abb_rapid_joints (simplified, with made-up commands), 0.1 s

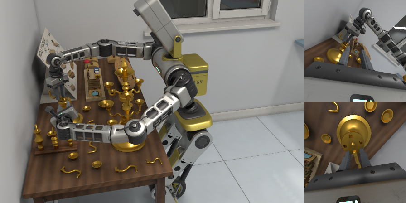R joints 96 19 -98 45 -82 89 -107, 605 -193 931, 0 0 -100, 74 67 0, 28. L joints 66 28 -60 55 -28 70 -63, 577 57 1011, 0 -100 0, -90 0 43, 33. Torso joints 363. Base. Camera 484 1371 1743, -21 -84 -50, -97 25 -1
T_ROB_R: MoveAbsJ [95.7,19.0,-98.5,45.1,-81.6,89.0,-106.6], v10, fine, tool0;
T_ROB_R: g_MoveTo 28.1;
T_ROB_L: MoveAbsJ [65.7,28.5,-60.2,54.7,-27.8,69.7,-63.3], v10, fine, tool0;
T_ROB_L: g_MoveTo 32.9;
Set_torso [362.6];
Set_base [0.0,0.0,0.0];

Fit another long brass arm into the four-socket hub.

T_ROB_R: MoveAbsJ [95.8,19.0,-98.4,45.1,-81.5,89.2,-106.8], v10, fine, tool0;
T_ROB_L: MoveAbsJ [65.7,28.9,-60.4,55.0,-28.1,69.8,-63.1], v20, fine, tool0;
